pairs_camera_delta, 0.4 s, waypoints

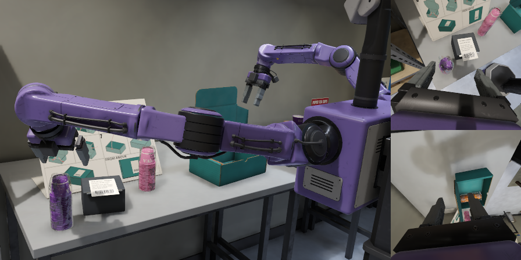R 235 -121 1608, -33 94 1, 65 23 -73, 56. L -325 69 945, 0 58 81, 100 6 -4, 94. Base. Camera 1347, 5 -96 -26

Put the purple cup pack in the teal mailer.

R: position x=+0 y=+0 z=+0 rotation rx=+0.1 ry=+0.0 rz=+0.0 | L: position x=-21 y=+90 z=+11 rotation rx=+25.4 ry=-11.8 rz=-1.5 | base forward=+0 left=+0 turn_left=+0.0
